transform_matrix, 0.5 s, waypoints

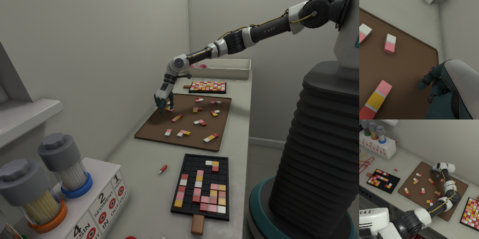R 384 -662 51, 2 0 -100, 99 13 2, 39, tips 15 10 124, 15 83 126, 6 44 75, -10 40 67, -21 39 60. Base. Camera 935 -11 526, -59 -60 -53, -68 73 -7
matrix: -0.126 0.992 0.022 0.384 0.992 0.126 0.000 -0.662 -0.003 0.022 -1.000 0.051; gripper: 0.039; thumb: 0.015 0.010 0.124; index: 0.015 0.083 0.126; middle: 0.006 0.044 0.075; ring: -0.010 0.040 0.067; little: -0.021 0.039 0.060
base: 0.000 0.000 0.000

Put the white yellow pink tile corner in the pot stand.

matrix: -0.126 0.992 0.021 0.385 0.992 0.126 0.000 -0.662 -0.002 0.021 -1.000 0.051
base: -0.004 -0.004 -0.007
